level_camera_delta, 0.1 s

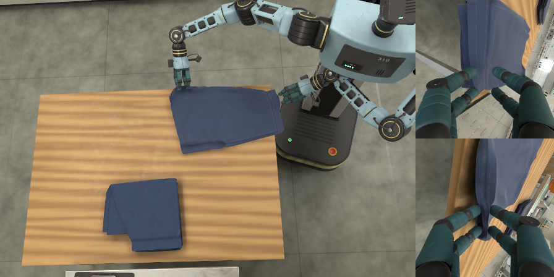R -182 1567 723, 3 64 -77, 32 -74 -60, 11, tips 18 -13 131, 19 14 130, -19 13 131, -19 -13 131. L 253 1569 663, -79 59 -19, -55 -81 -22, 21, tips 19 18 131, 19 -19 131, -19 -18 131, -19 19 131. Base. Camera 2420, -5 95 30, 100 5 0

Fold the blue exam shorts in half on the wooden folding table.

R502488508500500500499t500500500i500499500m500500500r500500500 L513492503500500500499t500500500i500500500m500499500r500500500 B500500500
